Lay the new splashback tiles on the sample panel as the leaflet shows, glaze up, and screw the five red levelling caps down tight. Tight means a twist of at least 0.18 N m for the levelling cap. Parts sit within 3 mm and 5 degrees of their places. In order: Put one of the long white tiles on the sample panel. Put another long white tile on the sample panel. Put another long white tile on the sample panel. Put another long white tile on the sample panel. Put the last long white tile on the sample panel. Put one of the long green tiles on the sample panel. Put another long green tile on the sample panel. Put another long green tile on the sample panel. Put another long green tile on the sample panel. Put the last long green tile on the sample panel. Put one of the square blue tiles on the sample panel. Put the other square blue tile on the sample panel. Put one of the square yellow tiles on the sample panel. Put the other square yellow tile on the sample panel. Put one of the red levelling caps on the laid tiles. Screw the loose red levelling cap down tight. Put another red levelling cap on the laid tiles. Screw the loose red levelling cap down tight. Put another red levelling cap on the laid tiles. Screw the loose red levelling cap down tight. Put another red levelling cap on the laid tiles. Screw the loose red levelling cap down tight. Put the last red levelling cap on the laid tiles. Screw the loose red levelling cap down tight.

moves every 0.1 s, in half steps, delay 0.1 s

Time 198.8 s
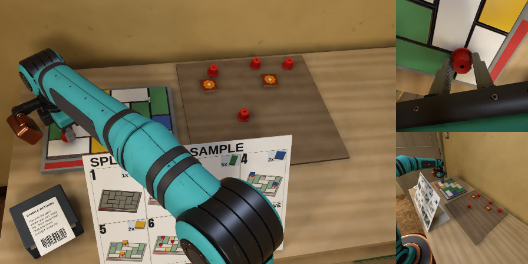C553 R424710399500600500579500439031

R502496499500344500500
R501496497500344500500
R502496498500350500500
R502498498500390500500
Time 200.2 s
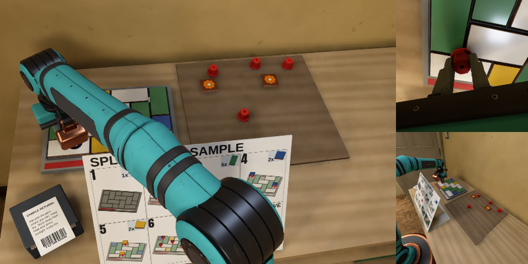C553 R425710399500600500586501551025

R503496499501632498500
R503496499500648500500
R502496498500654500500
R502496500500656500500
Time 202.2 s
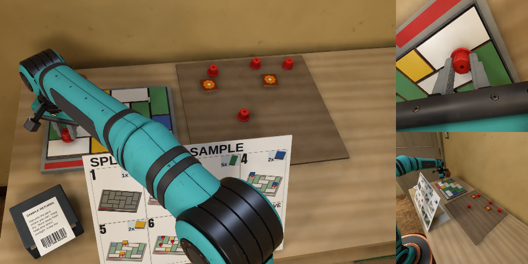C553 R425710399500600500408500539025

R502496499500656500500
R502496499500656500500
R501496499500656500500
R503496499500656500500
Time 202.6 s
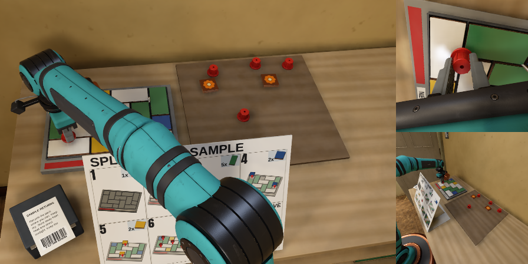C553 R425710399500600500467500594025

R503496499500656500500
R502496498500650500500
R502496500500612500500
R502496499
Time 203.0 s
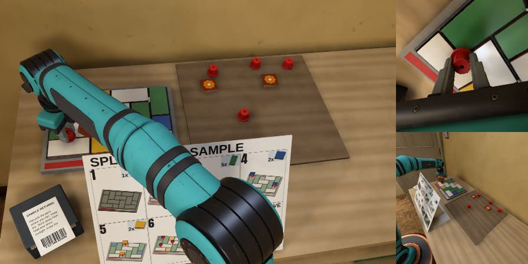C553 R425710399500600500543500590025

hold
hold
hold
hold
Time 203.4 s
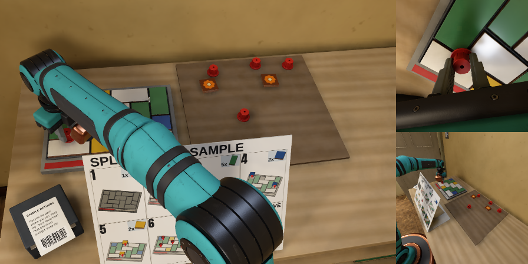C553 R425710399500600500554500584025

R502496499500500500515
R502496499500500500507
hold
hold
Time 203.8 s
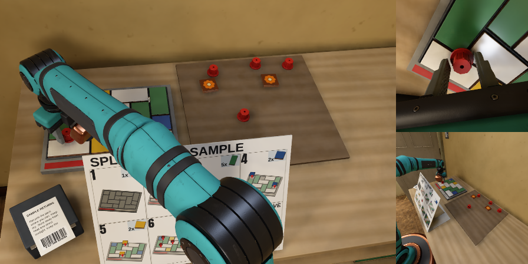C553 R425710399500600500554500584032

R502498499500492500500
R502498499500454500500
R502498499500410500500
R502496499501372502500
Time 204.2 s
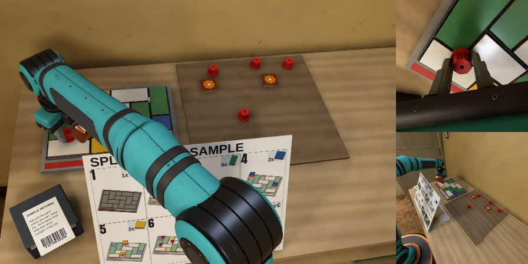C553 R424710399500600500538500593032

R504496498501354502500
R504496499500346502500
R502496498500344500500
R502498498500344500500
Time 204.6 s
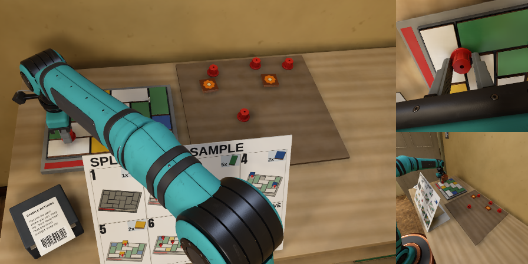C553 R425710399500600499461500592032

R501498498500344500500
R503498500502344501500
R501496499501344501500
R502496499501344502500
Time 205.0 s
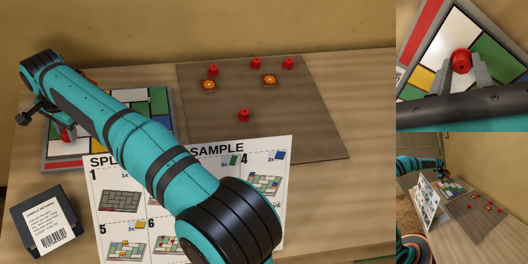C553 R425710399500600500405500533032

R502496499500344500500
R502496500500344500500
R502496498500344500500
R502496499499344502500
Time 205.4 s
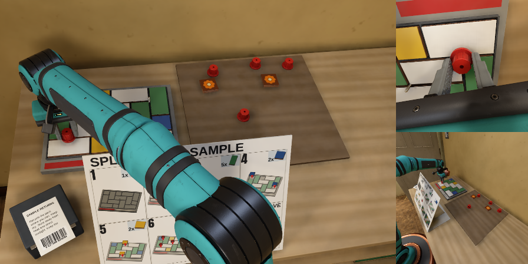C553 R424710399501600500412501452032

R504496497499344502500
R503498500499344502500
R502498499500342500500
R502498499500342500500
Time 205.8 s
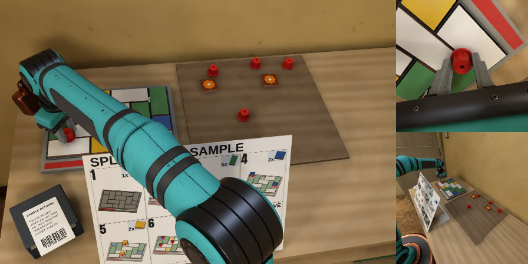C553 R425710399500600500477500403032

R502496500500344500500
R504496498500344502500
R502496498500344502500
R503496499500344500500
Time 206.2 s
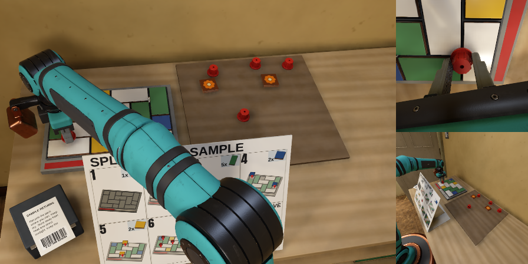C553 R425710399500600500557500418032

R503498499500344500500
R501498499500344500500
R502498499500344500500
R502496499500344500500
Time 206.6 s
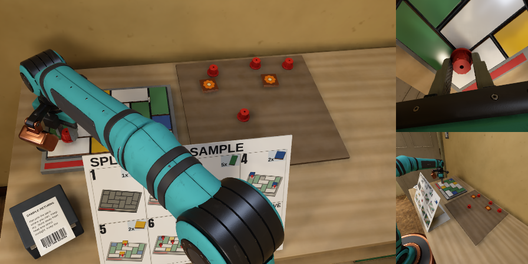C553 R425710399500600500599500487032

R502496500500350500500
R502496500500390498500
R502498499501434498500
hold
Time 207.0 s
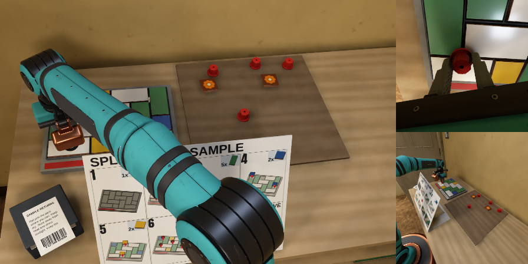C553 R425710399500600500587500550032

R501496498500490500484
R501496498
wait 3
R503496499
hold
hold
R503496499500548500500
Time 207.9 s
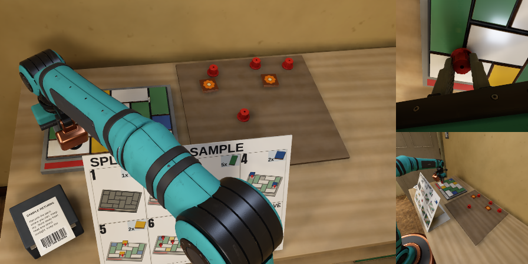C553 R425710399500600500584500554025

R503496499500594500500
R503496499500632500500
R503496499500648500500
R502496498500654500500
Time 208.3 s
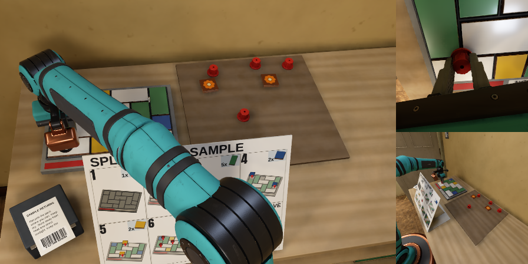C553 R425710399500600500599500510025

R502496498500656500500
R502496500500656500500
R502496499500656500500
R502496499500656500500
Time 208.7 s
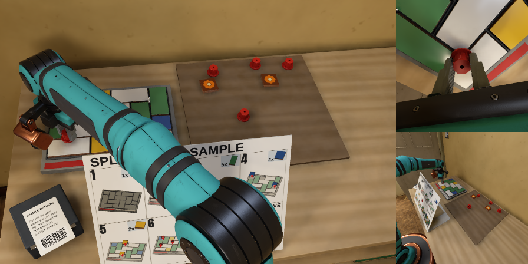C553 R425710399500600500575500434025

R503496500500656500500
R503496499500656500500
R503496499500656500500
R502496498500656500500
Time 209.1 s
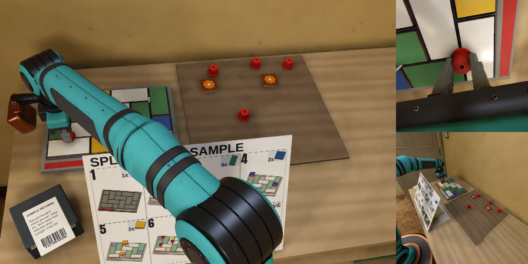C553 R424710399500600500501500400025

R502496498500656500500
R502496499500658500500
R502496499500658500500
R502496499500658500500
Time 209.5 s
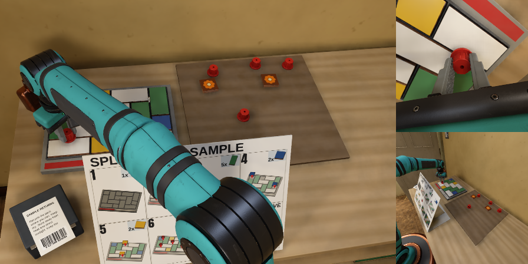C553 R424710399500600500427500432025

R503496500500656500500
R503496499500656500500
R502496498500656500500
R502496498500656500500
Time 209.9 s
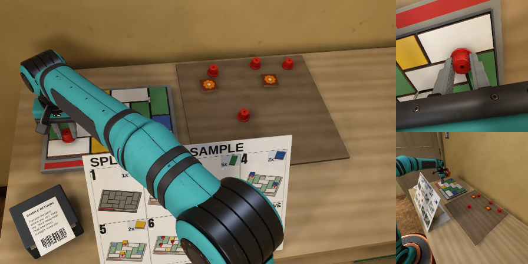C553 R425710399500600500400500509025

R502496498500656498500
R502496499499656498500
R502496499500656500500
R501496499500656500500
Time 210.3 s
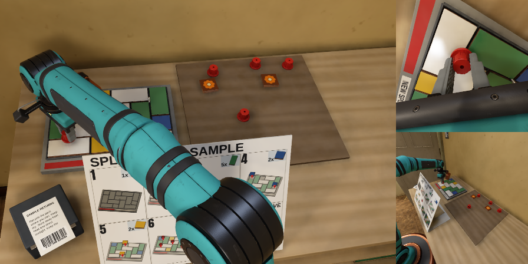C553 R425710399500600500440500580025

R503496499500656500500
R503496499498658499500
R502496498500650500500
R502496498500610500500
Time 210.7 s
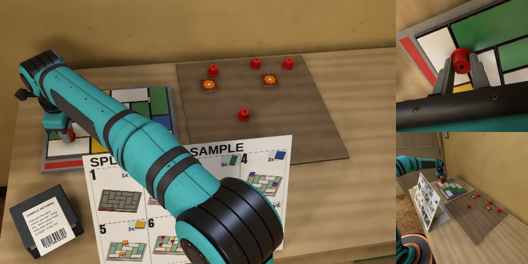C553 R425711399500600500519500598025

R502496499498564501500
R502496499498528501500
hold
hold
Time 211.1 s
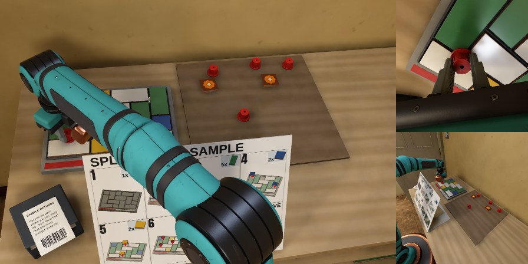C553 R425711399500600500553500585025

hold
R502496499500500500514
R502496499500500500507
hold
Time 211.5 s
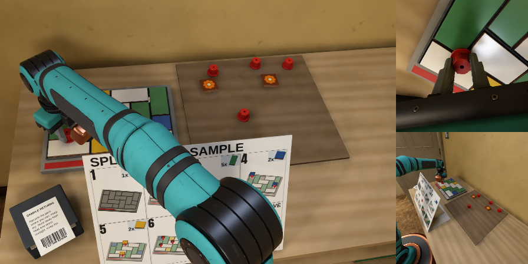C553 R425711399500600500554500584035

hold
R502498499500492500500
R502498499500454500500
R502498499500408500500
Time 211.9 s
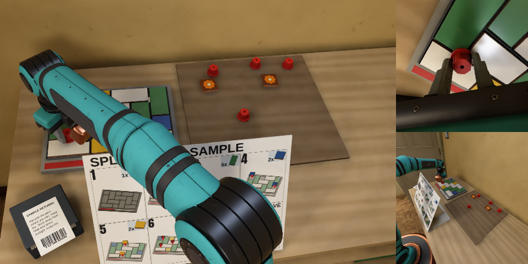C553 R424711399500600500552500585032

R503496498498372501500
R504496498498354501500
R504496499500348502500
R502496498500344502500
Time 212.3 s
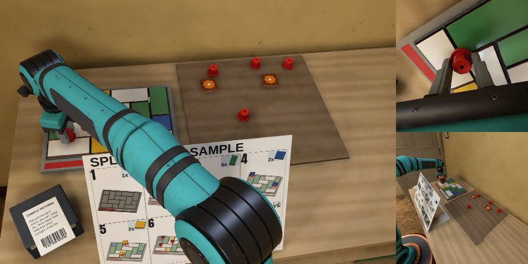C553 R425710399500600499491501600032

R502496498502344502500
R501496498500344500500
R501498498502344501500
R501498499500344500500
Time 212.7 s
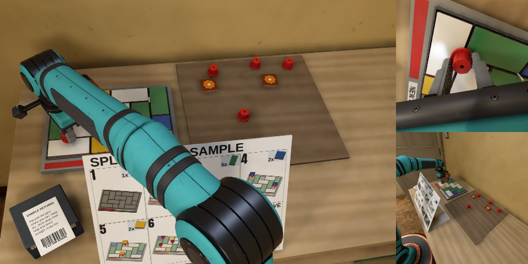C553 R425710399500600499420500560032

R502498499501344502500
R504496499500344500500
R502496500500342502500
R502496498500342500500
